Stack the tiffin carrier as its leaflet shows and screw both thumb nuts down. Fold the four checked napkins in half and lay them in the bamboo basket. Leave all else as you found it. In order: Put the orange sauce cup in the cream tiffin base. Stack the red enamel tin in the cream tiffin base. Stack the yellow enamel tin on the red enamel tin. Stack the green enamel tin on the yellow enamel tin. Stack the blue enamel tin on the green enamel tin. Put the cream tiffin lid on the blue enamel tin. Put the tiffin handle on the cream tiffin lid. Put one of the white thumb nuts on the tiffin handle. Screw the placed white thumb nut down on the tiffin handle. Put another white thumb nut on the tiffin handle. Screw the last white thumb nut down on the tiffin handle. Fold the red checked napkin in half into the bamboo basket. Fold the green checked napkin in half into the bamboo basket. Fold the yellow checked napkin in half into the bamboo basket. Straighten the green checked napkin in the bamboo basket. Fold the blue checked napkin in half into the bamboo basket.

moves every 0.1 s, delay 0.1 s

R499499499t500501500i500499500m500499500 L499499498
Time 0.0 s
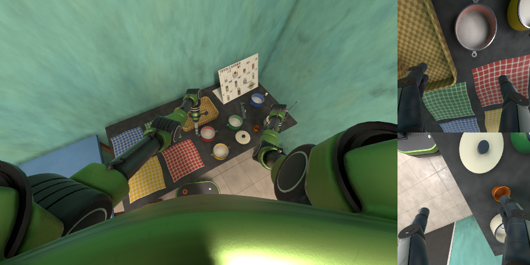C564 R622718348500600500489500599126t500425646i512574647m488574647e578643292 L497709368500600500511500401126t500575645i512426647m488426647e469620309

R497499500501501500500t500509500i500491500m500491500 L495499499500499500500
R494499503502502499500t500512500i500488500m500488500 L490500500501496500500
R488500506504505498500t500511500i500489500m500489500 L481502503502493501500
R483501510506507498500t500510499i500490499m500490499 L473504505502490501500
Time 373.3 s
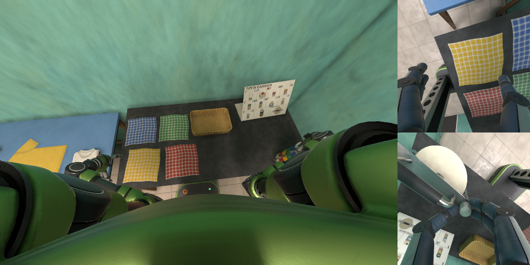C564 R649684315500600500435500424021t500481646i512518647m488518646e567654259 L379699288500600500524500597126t500575645i512426647m488426647e453654238

R499499499500463500500
R499499499501456500500
R499499499501452500500
R500499500501456500500
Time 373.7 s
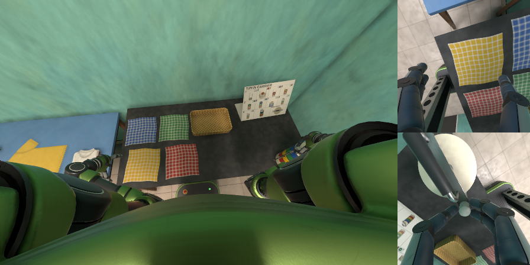C564 R648684315500600499474499403021t500481646i512518647m488518646e570653260 L379699288500600500524500597126t500575645i512426647m488426647e453654238

R500499500501462500500
R500498499501474500500
R499499499
R499499499500494501500
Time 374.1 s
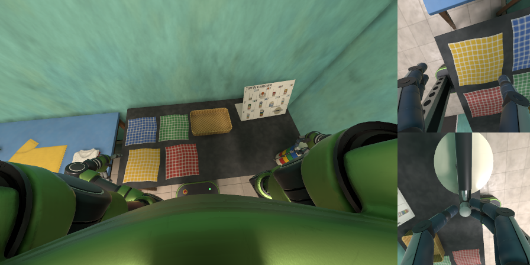C564 R648684315501600500509500400021t500481646i512518647m488518646e574652262 L378699288500600500524500597126t500575645i512426647m488426647e453654238

hold
hold
R500499499
Rt500506499i500495500m500496500
hold
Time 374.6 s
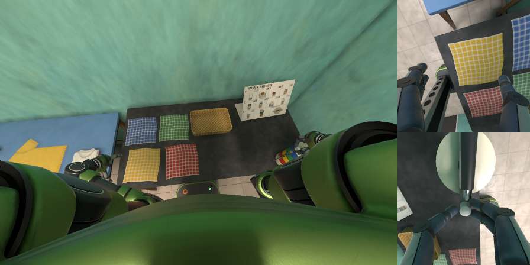C564 R648684315500600500510500401021t500481646i512518647m488518646e575652262 L379699288500600500524500597126t500575645i512426647m488426647e453654238

Rt500506500i500495500m500496500
Rt500504500i500495500m500496500
Rt500501500i500499500m500499500
Rt500506497i500495498m500496498
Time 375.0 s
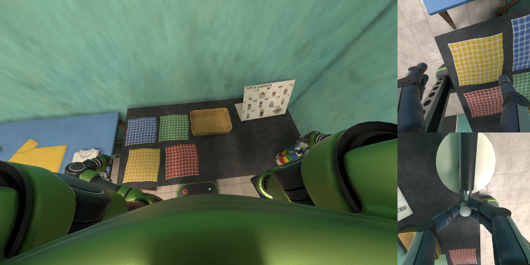C564 R648684315500600500510500401012t500486646i512514647m488515647e575652262 L379699288500600500524500597126t500575645i512426647m488426647e453654238

Rt500510495i500492496m500492497
Rt500512494i500490496m500491496
Rt500512495m500491497
hold
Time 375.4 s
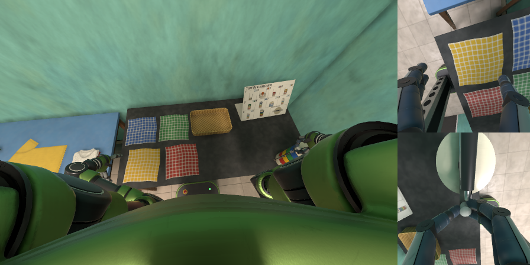C564 R648684315500600500510500401009t500487645i512513646m488514646e575652262 L378699288500600500524500597126t500575645i512426647m488426647e453654238

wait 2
R499499498500501500500
R499499498500505500500
R500499498500510500500
R500499498500516500500
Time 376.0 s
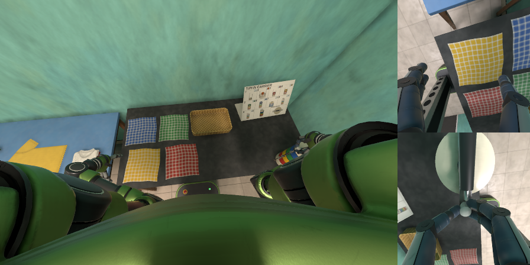C564 R648684315500600500506500400009t500487645i512513646m488514646e575652262 L378699288500600500524500597126t500575645i512426647m488426647e453654238

R500499498500521499500
R500499499500524499500
R500500499500525500500
R500499499501525500500
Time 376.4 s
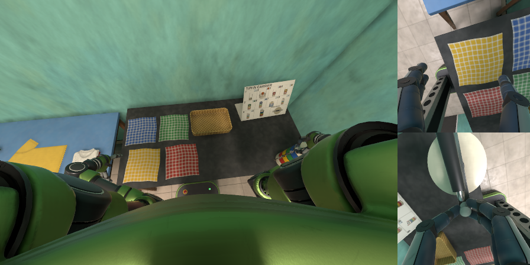C564 R649684315500600499481499402009t500487645i512513646m488514646e571653261 L379699288500600500524500597126t500575645i512426647m488426647e453654238

R500499498501526500500
R500499498501526499500
R500499498500526499500
R500499499500525499500
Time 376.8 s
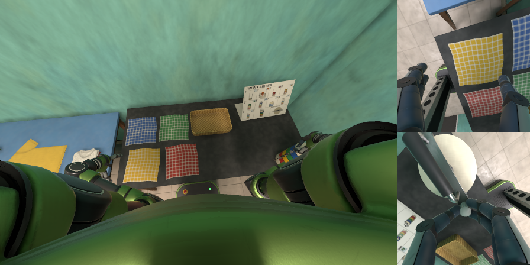C564 R649684315500600500453500412009t500487645i512513646m488514646e568654259 L379699288500600500524500597126t500575645i512426647m488426647e453654238

R500499499500524500500
R500499498500520500500
R500499498500516500500
hold
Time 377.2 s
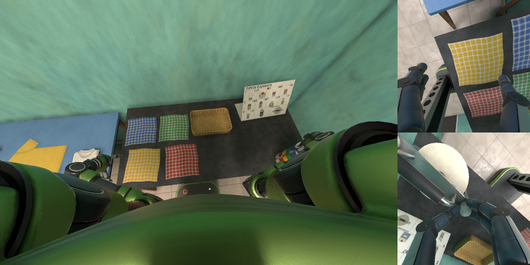C564 R649684315500600500433500426009t500487645i512513646m488514646e566654259 L379699288500600500524500597126t500575645i512426647m488426647e453654238

R500499499
hold
hold
hold
hold
